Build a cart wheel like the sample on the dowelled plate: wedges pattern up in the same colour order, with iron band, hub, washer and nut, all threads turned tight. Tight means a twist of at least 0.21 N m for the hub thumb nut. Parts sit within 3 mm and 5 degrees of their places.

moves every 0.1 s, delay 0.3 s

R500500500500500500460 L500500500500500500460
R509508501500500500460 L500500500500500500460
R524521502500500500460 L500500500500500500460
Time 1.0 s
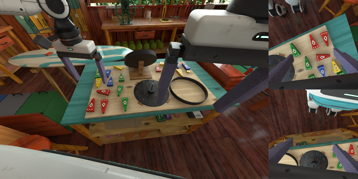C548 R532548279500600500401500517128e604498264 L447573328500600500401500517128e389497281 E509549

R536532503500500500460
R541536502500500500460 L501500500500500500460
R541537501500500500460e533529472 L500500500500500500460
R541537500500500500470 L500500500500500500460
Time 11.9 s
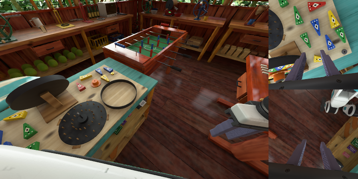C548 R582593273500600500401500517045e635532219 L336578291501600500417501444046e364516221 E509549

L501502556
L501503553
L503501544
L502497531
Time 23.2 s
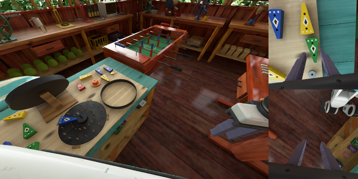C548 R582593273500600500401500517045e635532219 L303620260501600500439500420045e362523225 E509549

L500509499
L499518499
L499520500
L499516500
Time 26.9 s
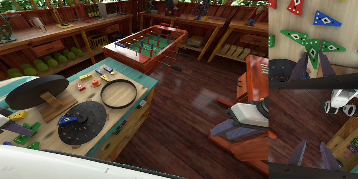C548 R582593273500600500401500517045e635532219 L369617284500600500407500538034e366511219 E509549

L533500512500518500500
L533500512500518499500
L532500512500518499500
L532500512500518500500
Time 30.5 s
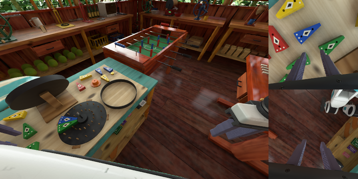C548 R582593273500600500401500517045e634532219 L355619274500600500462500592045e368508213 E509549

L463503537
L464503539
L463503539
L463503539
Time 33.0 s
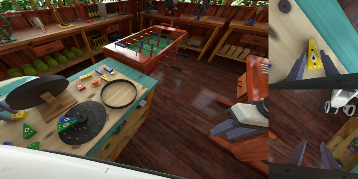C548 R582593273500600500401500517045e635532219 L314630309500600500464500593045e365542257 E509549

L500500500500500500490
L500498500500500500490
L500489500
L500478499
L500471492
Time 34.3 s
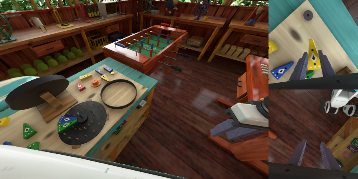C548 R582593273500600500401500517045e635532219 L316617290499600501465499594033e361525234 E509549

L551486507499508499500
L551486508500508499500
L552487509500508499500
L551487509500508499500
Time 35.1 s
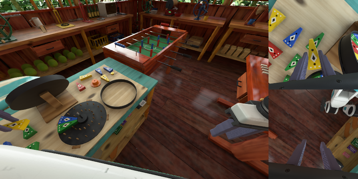C548 R582593273500600500401500517045e634532219 L357606288499600500486500599033e366511218 E509549

L551489508500508499500
L552492508500508499500
L552494508500508499500
L552495508499508499500
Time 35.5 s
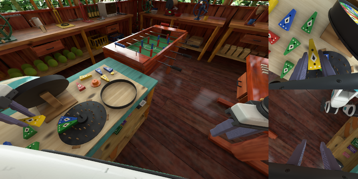C548 R582593273500600500401500517045e634532219 L380600291499600500498500600033e366511220 E509549

L552497508499508499500
L552499509500508499500
L553500509500508499500
L553501508500508500500
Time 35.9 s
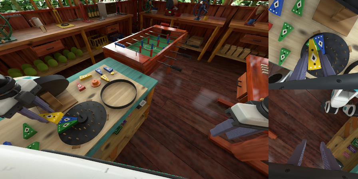C548 R582593273500600500401500517045e635532219 L403597294499600500510500599033e362517232 E509549

L551504508500507500500e520550560
L543518507500506499500
L532533505500505499500
L517543502
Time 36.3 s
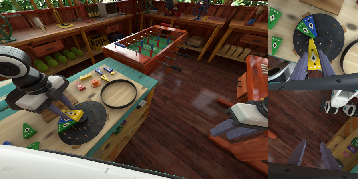C548 R582593273500600500401500517045e635532219 L426597298499600500522500598033e364539257 E509549

L505546500
L500538499
L500527500
L500514500
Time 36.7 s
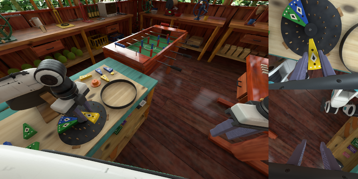C548 R582593273500600500401500517045e634532219 L440609300500600499528501596033e372553270 E509549

hold
hold
hold
L500503501
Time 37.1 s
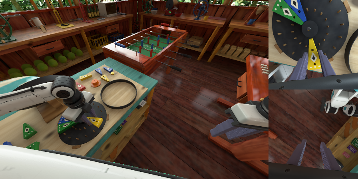C548 R582593273500600500401500517045e635532219 L440622300500600500529500596033e372556268 E509549

L499506501
L500509501
L500511500
L500512499
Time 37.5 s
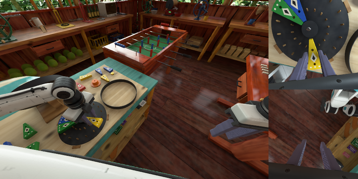C548 R582593273500600500401500517045e635532219 L440623300500600500528500596033e372556268 E509549

L500512500500500500511
L500508500
hold
hold
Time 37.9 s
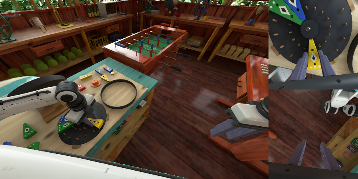C548 R582593273500600500401500517045e635532219 L440628300500600500528500596033e372557267 E509549

L500500500
hold
L500498500
L500489500
L499478501
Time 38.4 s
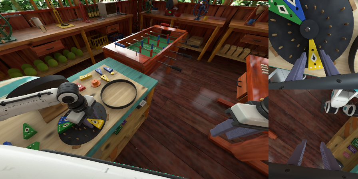C548 R582593273500600500401500517045e635532219 L440629300500600500528500596044e372558267 E509549

L494468503
L488463506
L482461509
L476462511
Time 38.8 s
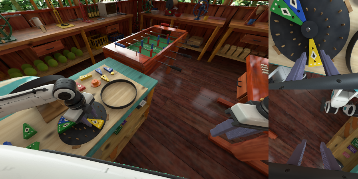C548 R582593273500600500401500517045e635532219 L439622300500600500529500596044e372556268 E509549

L474464511
L476467511
L482474509
L487483506
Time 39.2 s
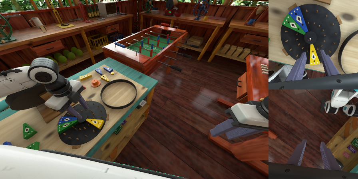C548 R582593273500600500401500517045e635532219 L431605304500600500529500596044e368547265 E509549

L493492503
L498498501
hold
hold
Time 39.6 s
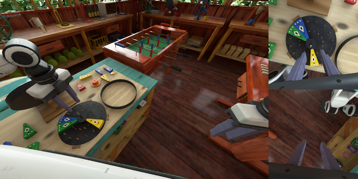C548 R582593273500600500401500517045e635532219 L423595308501600500528500596044e366542261 E509549

L500500500
B500500493
B500500479
B500500464
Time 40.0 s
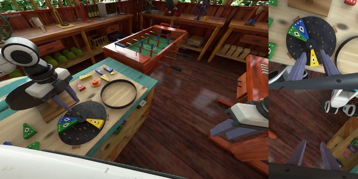C548 R582593273500600500401500517045e635532219 L423595308500600500528500596044e366542261 E509549

R501500499 L501500501 B500500452
B500500442
L501500500500501500500 B500500434
B500500429
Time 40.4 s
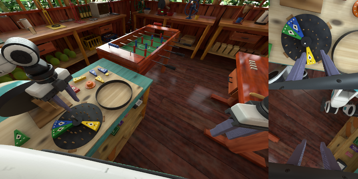C548 R582593273500600500401500517045e634532222 L423595308500600500528500596044e365542259 E509549

B500500428
B500500430
B500500435
B500500443
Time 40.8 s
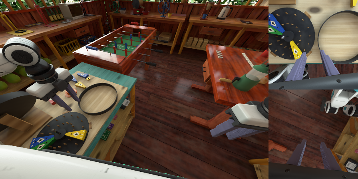C548 R582593272500600500401500517045e634532223 L424595308500600499529500596044e365542258 E509549

B500500454
L499500500 B500500467
B500500481
hold
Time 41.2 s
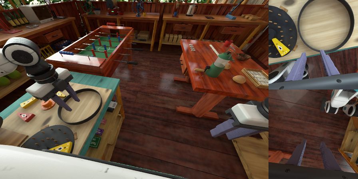C548 R582593272500600500401500517045e634532221 L424595308500600499529500596044e365542260 E509549

R499500501 L499500499
hold
L500500500
hold
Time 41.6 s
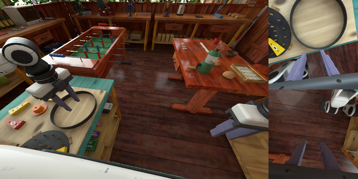C548 R582593272500600500401500517045e635532219 L423595308500600500529500596044e366542262 E509549

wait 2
B505500501
B515500502
B527500503
B539500503
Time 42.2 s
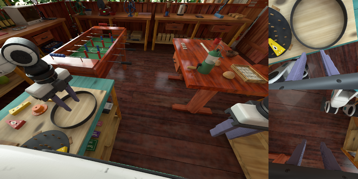C548 R582593273500600500401500517045e635532219 L423595308500600500529500596044e366542261 E509549

B549500504
B556500505
B561501506
B564501507
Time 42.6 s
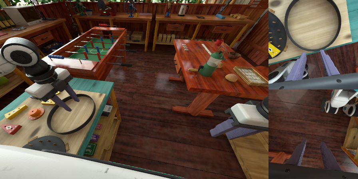C548 R582593273500600500401500517045e635532220 L423595308500600500529500596044e366542262 E509548

B563500507
B560500506
B555500505
B547500505
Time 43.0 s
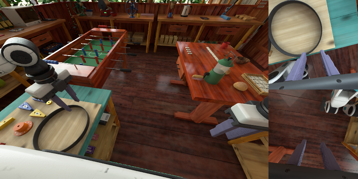C548 R582593273500600500401500517045e635532219 L423595308500600500529500596044e366542261 E509549

B538500504
B527500503
B515500501
B504500501
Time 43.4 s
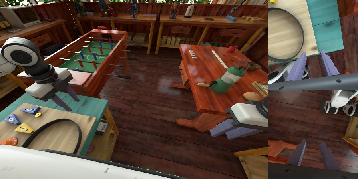C548 R582593272500600500401500517045e634532219 L423595307500600499529500596044e366542261 E509549

B499500503
B498500508
B500500513
B501500517
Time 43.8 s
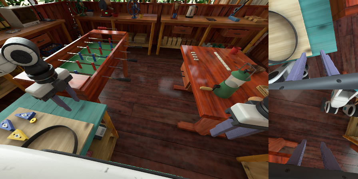C548 R582593273500600500401500517045e634532219 L423595308500600499529501596044e366542261 E509549

B501500521
B500500525
L499500499 B500500530
B500500534
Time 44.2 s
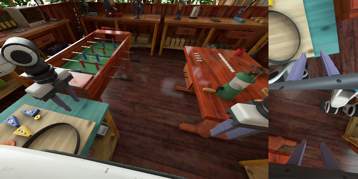C548 R582593273500600500401500517045e634532219 L423595308500600500529500596044e366542261 E509549

R499500501 B500500538
B500500542
B500500546
B500500549
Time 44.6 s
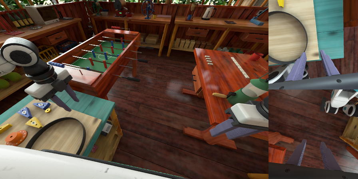C548 R582593273500600500401500517045e634532219 L423595308500600500529500596044e366541261 E509549

B499500553
B499500556
B500500559
B500500563
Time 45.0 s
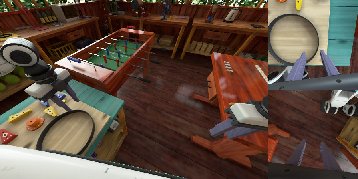C548 R582593273500600500401500517045e634532220 L423595308500600500529500596044e366541261 E509549

B500500566
B500500568
L499500499 B500500571
B499500574
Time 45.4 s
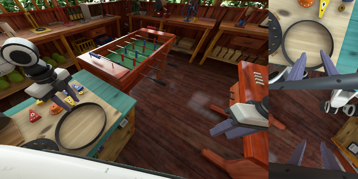C548 R582593273500600500401500517045e634532220 L423595307500600500529500596044e366541261 E509549

B499500576
B500500577
B500500579
R500500501 B499500581
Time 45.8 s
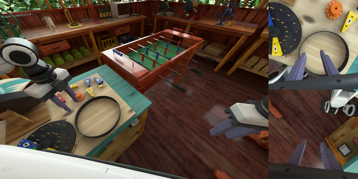C548 R582593273500600500401500517045e634532220 L423595307500600500529500596044e365541260 E509549

B499500583
B500500584
B500500585
B500500585
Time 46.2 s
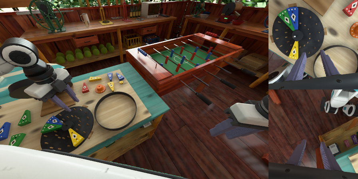C548 R582593273500600500401500517045e634532220 L423595307500600500529500596044e365541260 E509549

B499500586
B499500586
B500500586
B500500586
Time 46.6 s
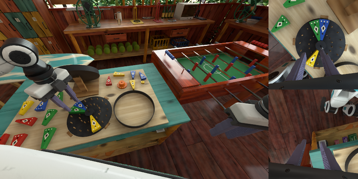C548 R582593273500600500401500517045e634532220 L423595307500600500529500596044e365541260 E509549

B500500585
B499500585
B499500584
B499500583
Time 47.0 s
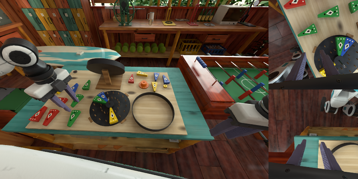C548 R582593273500600500401500517045e634532220 L423595307500600500529500596044e365541260 E509549

B500500581
B500500580
B500500578
B499500576
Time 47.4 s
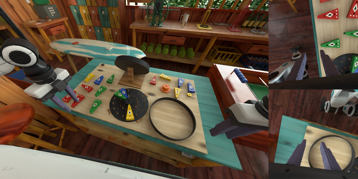C548 R582593273500600500401500517045e634532220 L423595307501600500529500596044e366541260 E509549

B499500574
B500500572
B500500569
B500500566
